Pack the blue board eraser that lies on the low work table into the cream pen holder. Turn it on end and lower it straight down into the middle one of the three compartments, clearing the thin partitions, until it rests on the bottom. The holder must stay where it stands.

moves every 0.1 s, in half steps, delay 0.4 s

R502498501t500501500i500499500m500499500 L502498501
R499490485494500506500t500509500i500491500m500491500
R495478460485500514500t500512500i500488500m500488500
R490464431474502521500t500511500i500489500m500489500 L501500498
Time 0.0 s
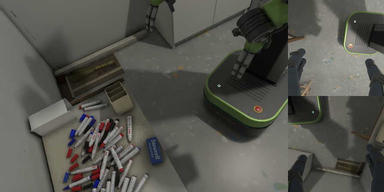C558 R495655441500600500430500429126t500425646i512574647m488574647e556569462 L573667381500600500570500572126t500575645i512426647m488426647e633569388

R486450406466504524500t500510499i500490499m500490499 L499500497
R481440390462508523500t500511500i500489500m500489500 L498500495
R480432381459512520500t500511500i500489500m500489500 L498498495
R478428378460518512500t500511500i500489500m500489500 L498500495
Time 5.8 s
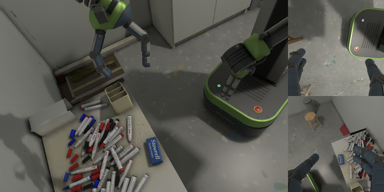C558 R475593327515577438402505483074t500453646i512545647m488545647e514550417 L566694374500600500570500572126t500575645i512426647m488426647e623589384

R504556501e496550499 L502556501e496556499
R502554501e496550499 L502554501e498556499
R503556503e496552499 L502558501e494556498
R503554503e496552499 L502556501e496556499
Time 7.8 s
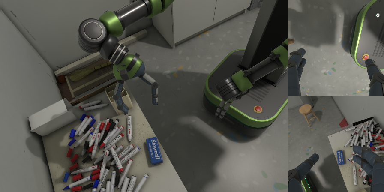C558 R475639327515577438402505483074t500453646i512545647m488545647e514595417 L566740374500600500570500572126t500575645i512426647m488426647e623635384

R503554503e498552499 L500554500e496554499
R504554501e498550499 L500554500e496554499
R504554501e497550497 L500554500e496554499
R502552501e497550497 L502554501e498556499
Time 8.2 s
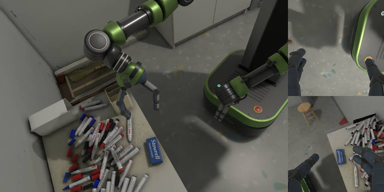C558 R475648327515577438402505483074t500453646i512545647m488545647e514604417 L567749374500600500570500572126t500575645i512426647m488426647e623644384

R502548501e497552497 L502550501e502558501
R502544501e496552499 L502544501e508560503
R504536501e498544499 L502536501e506550502
R504528501e498532499 L502528501e502536501
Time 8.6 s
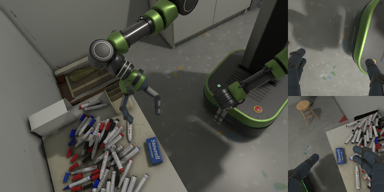C558 R475657327515577438402505483074t500453646i512545647m488545647e514614417 L566758374500600500570500572126t500575645i512426647m488426647e623653384

R504518501e498518499 L502518501e498522499
L502512501
hold
hold
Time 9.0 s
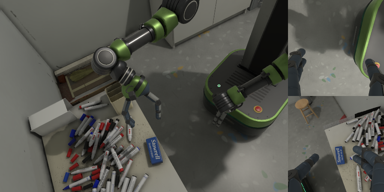C558 R475664327515577438402505483074t500453646i512545647m488545647e514623417 L566765374500600500570500572126t500575645i512426647m488426647e624663384

hold
hold
R501502503 L502502501
R501510503e496506499 L502508501e498510499
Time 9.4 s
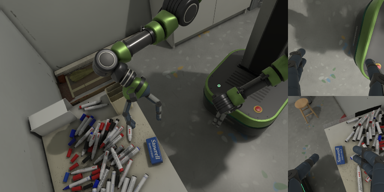C558 R475666327515577438402505483074t500453646i512545647m488545647e514626417 L567767374500600500570500572126t500575645i512426647m488426647e624666384

R502522501e496518499 L502522501e498522499
R502536501e498534499 L500536500e498540499
R502550501e499546497 L500552500e494548498
R502564501e498552499 L500564500e489552496
R502568501e498554499 L500570500e487552495
R504564501e498554499 L500564500e491554497
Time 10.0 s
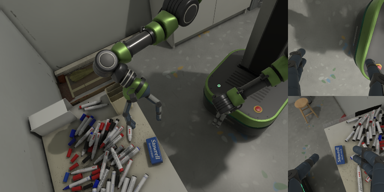C558 R475667328515577438402505483074t500453646i512545647m488545647e514627417 L567769374500600500570500572126t500575645i512426647m488426647e624667384

R504558501e498554499 L500558500e494554498
R504554501e498552499 L502556501e498554499
R502552501e498550499 L502552501e500554500
R502552501e496550499 L502554501e498554499
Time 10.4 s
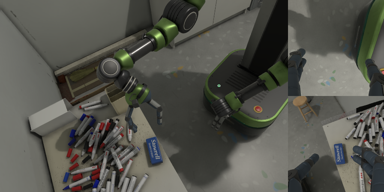C558 R475677327515577438402505483074t500453646i512545647m488545647e514635417 L567778374500600500570500572126t500575645i512426647m488426647e623675384

R502552501e496550499 L500552500e498554499
R502552501e498552499 L500554500e498554499
R502554501e498552499 L500556500e496554499
R502554501e498552499 L502556501e496556499
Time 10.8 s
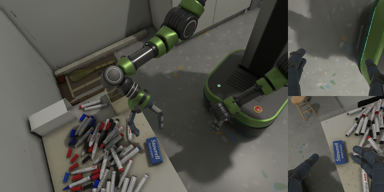C558 R475687327515577438402505483074t500453646i512545647m488545647e514644417 L567788374500600500570500572126t500575645i512426647m488426647e623684384

R502554501e498552499 L502554501e498556499
R502554501e498552499 L502554501e498556499
R502552501e498552499 L500552500e500556500
R501546503e498552499 L500546500e504558501
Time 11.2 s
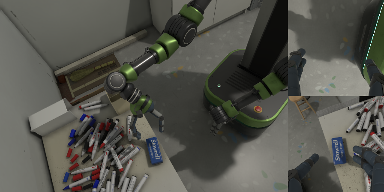C558 R475695327515577438402505483074t500453646i512545647m488545647e514653417 L567797374500600500570500572126t500575645i512426647m488426647e623693384

R501534503e498544499 L500534500e508552503
L502520501
hold
hold
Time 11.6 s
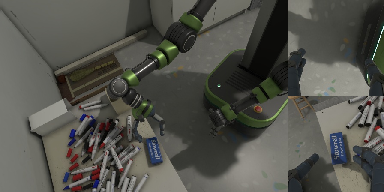C558 R475705327515577438402505483074t500453646i512545647m488545647e514662417 L567806374500600500570500572126t500575645i512426647m488426647e623702384

hold
hold
R499514502t500503500i500497500m500497500 L500500500
R497530501498502499500t500505500i500495500m500495500
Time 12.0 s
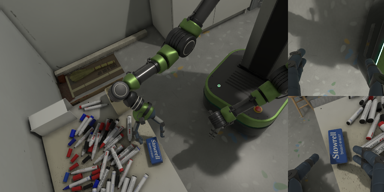C558 R475709327515577438402505483074t500453646i512545647m488545647e514669417 L567810374500600500570500572126t500575645i512426647m488426647e624709384

R495542502
R497544501t500505500i500495500m500495500
R499538502t500501500i500499500m500499500
R502530501t500510499i500493499m500493499
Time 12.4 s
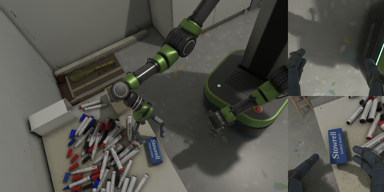C558 R475710328515577438402505483072t500455646i512544647m488544647e514668417 L567810374500600500570500572126t500575645i512426647m488426647e624709384

Rt500503500i500498500m500498500
Rt500510498i500492499m500492499
Rt500498500i500501500m500501500
hold
